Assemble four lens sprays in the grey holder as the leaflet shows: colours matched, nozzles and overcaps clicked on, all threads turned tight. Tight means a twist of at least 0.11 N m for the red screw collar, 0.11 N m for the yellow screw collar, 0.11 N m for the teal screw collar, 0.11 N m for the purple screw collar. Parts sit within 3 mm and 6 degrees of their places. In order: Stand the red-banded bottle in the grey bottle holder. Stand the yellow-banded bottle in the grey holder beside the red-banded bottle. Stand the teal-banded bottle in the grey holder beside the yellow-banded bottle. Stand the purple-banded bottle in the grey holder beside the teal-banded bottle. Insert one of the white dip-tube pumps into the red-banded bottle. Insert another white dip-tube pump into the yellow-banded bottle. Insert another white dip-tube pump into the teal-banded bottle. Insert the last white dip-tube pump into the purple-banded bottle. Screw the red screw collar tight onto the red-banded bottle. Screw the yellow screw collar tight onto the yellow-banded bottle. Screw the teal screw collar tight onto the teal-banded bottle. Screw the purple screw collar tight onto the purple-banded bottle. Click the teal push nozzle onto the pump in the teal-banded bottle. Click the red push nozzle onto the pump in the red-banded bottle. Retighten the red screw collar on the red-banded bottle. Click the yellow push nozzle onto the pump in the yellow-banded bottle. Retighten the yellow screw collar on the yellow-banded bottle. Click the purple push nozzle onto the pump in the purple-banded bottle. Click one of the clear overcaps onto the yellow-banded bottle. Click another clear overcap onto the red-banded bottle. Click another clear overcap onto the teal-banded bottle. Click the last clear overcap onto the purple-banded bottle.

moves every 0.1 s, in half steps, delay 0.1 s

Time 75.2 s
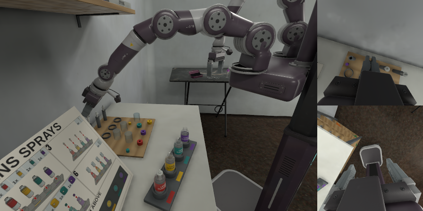C526 R585573495499600500579500561094e620456481 L419588406442582500501500600007e509502406

L537422479500496498500
L564448459500492498500
L581472448500490500500
L588488443500490500500
L592496442500488500500
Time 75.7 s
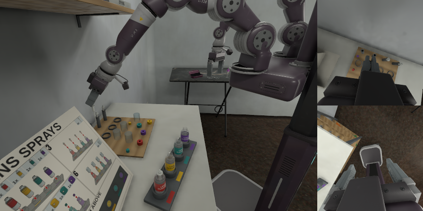C526 R585573495499600500579500561094e620456481 L433573397442582497495500600007e517481403

L593498440500486498500
L593496440500486498500
L593496438500484500500
L593498438500484500500
L593498438498482498500
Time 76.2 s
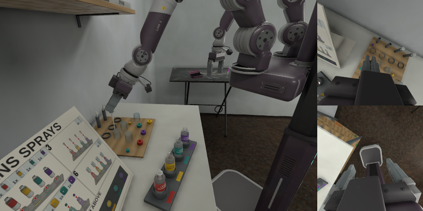C526 R585573495499600500579500561094e620456481 L458572382443581490482499598007e529469396

L593496438498482498500
L593496440500480500500
L593498440500478500500
L593498438498476498500
L595498439498476498500
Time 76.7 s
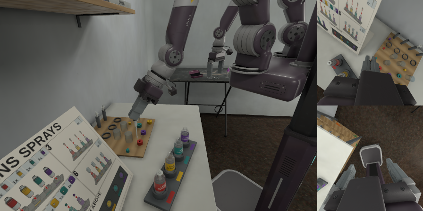C526 R585573495499600500579500561094e620456481 L482572366446582480464499593007e540462388

L593496440498476500500
L588498445500474500500
L578498451500476500500
L559498462498482498500
L540498474498486498500
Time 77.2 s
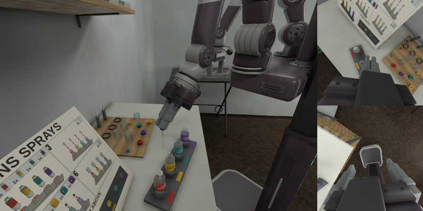C526 R585573495499600500579500561094e620456481 L504571351451582469446499584007e550458382

L523500487
hold
hold
hold
L502500498
L504510499
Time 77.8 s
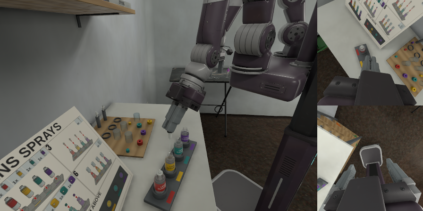C526 R585573495499600500579500561094e620456481 L508571349454582467442500581007e552458380

L504542499
Re502500500 L502572500e444558457
L502576500e443566459
L502568500e460562469
Re496498501 L503552503e485534486
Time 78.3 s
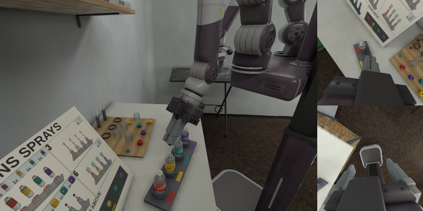C526 R585573495499600500579500561094e620456481 L508585348454582467442500581007e543468373

Re495496503 L503534503e481538486
L503516503
hold
L502500500
hold
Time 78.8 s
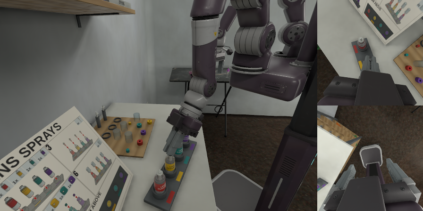C526 R585573495499600500579500561094e620456481 L508593349454582467442500581007e538477370

hold
L500496500
L500494500
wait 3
L502500500500500500512
hold
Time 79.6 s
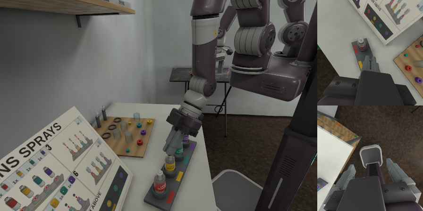C526 R585573495499600500579500561094e620456481 L508593349454582467442500581007e538476370

hold
hold
L502492502
L499470504
L492448510500502502500
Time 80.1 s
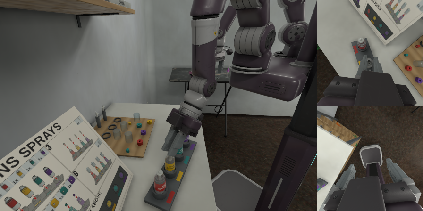C526 R585573495499600500579500561094e620456481 L508593349454582467442500581019e538476370

L462452533500514502500
L434470557500526500500
L417488570500530500500
L413498573500530500500
L414500576500528500500
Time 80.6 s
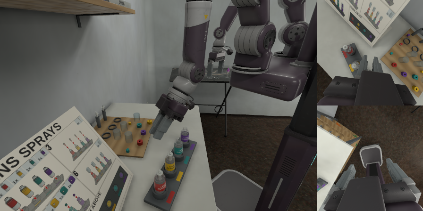C526 R585573495499600500579500561094e620456481 L496584360449582474455500589019e537468381

L416502576502528500500
L416502576502526500500
L416500576502524502504
L416500576502524502500
L417502574500522500500
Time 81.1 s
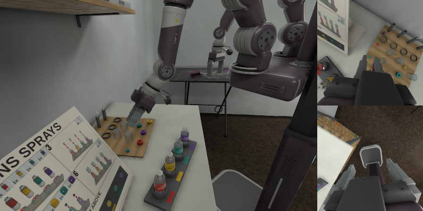C526 R585573495499600500579500561094e620456481 L472584380444582487478500598023e528472393

L415502574500520500500
L417500574502520502500
L417500574502518502500
L417500574502516502500
L418500575502516502500
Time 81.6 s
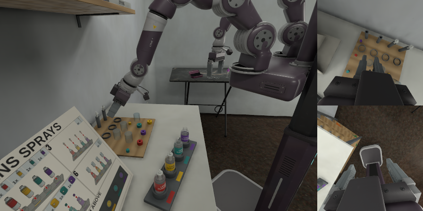C526 R585573495499600500579500561094e620456481 L448585400443582498496500600023e520480403

L418502575500514500500
L421504571500512500500
L428506566500512502500
L448514552502510502500
L469520532502506502500
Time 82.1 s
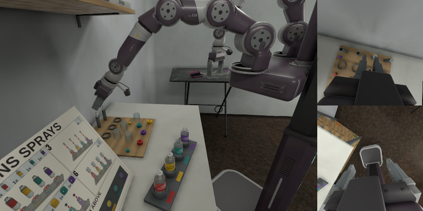C526 R585573495499600500579500561094e620456481 L426587420444582505509500600023e512494412

L486514515
hold
hold
hold
Re505506497 L500506498
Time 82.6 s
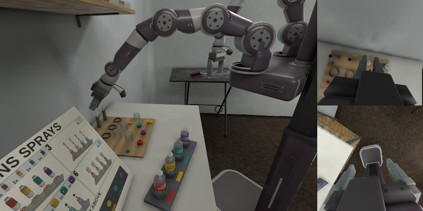C526 R585573495499600500579500561094e620456481 L422590424443582507511500599023e510500414

L500516498
L502522498
L502522498
L502514498
L502502500
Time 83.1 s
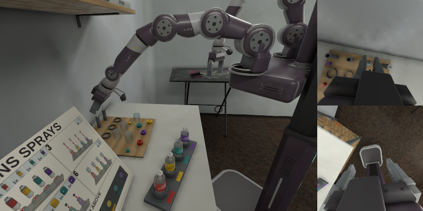C526 R585573495499600500579500561094e621457480 L421595424443582507511500599023e509505414

hold
hold
hold
L502498498500500500484
hold
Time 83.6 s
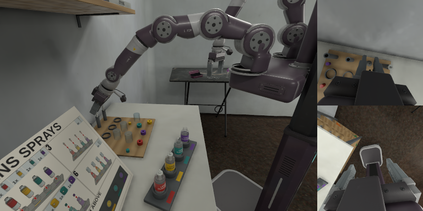C526 R585573495499600500579500561094e621457480 L421596424443582507511500599020e509506414

hold
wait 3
L504468501
L504436501
L504412499
L511404494
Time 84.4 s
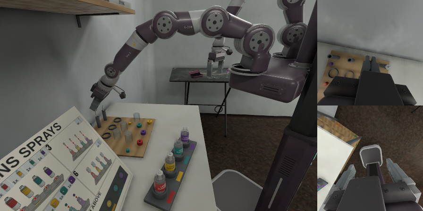C526 R585573495499600500579500561094e621457480 L421589424443582507511500599007e510500414

L542422476500496500500
L572452458500494500500
L589476448500492500500
L596490445498490498500
L598496443498490498500
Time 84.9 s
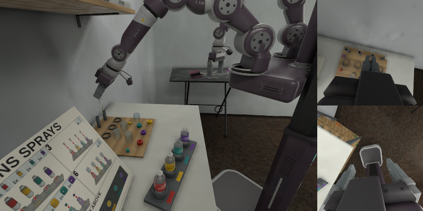C526 R585573495499600500579500561094e621457480 L434573416442581505507500600007e519479410

L596498443500488498500
L597498441500488498500
L599498441500488500500
L599498441500486500500
L599498441498484498500
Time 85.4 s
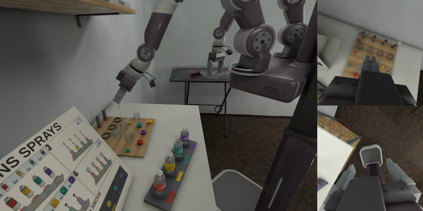C526 R585573495499600500579500561094e621457480 L460572401442581499497499600007e531466403

L598498443498482498500
L598498443500480498500
L599498441500480500500
L599498441498478500500
L599498441498476498500
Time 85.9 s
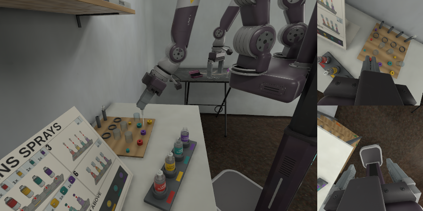C526 R585573495499600500579500561094e621457480 L486572385443582490481499598007e543459396

L599498441498474498500
L591498446498472500500
L582498450498474500500
L565498463500480498500
L546500475500484498500
